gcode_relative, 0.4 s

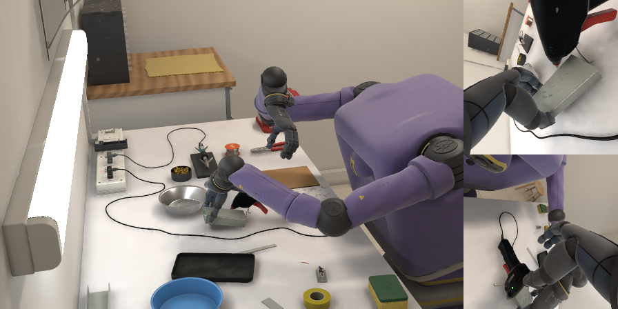R 487 -39 199, 36 12 -92, -34 94 -1, 66, tips 17 -1 106, 26 81 107, 7 81 107. L 690 -4 48, 37 -1 -93, 3 100 0, 45, tips 16 -10 106, 26 -70 106, 7 -70 106. Camera 878 1544 883, -15 -91 -39, -98 18 -4

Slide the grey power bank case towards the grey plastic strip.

T1 G91 G1 X0.0 Y0.0 Z0.0 A0.0 B0.0 C0.0 S66.0
T2 G91 G1 X-6.9 Y59.6 Z21.3 A0.5 B10.8 C1.6 S30.5
